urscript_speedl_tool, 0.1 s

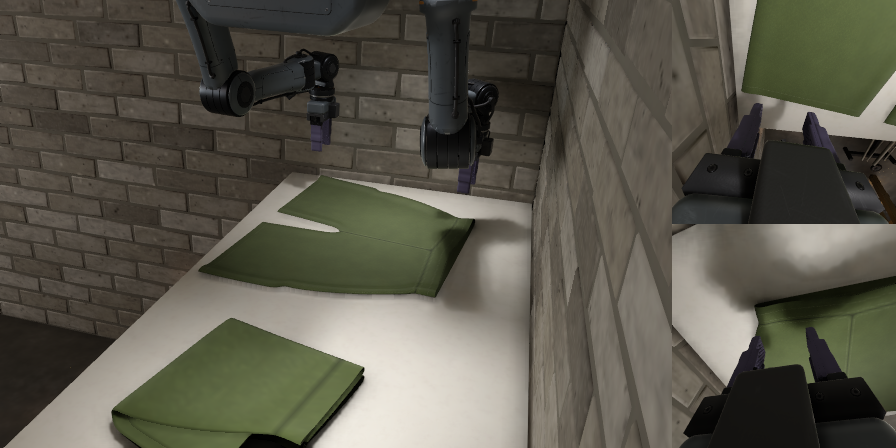R 327 531 1366, -1 100 0, -40 0 -92, 55. L -26 522 1615, 0 100 0, -34 0 -94, 54. Base. Camera 658, 1 43 90, 100 -3 0

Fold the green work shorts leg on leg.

speedl(in_tool([0.004, -0.022, 0.078, 0.00, 0.00, 0.00]), a=5) # right
rq_move(106) # right
speedl(in_tool([-0.009, -0.059, 0.072, -0.02, 0.00, 0.06]), a=5) # left
rq_move(108) # left
set_base([0.000, 0.000, 0.00])
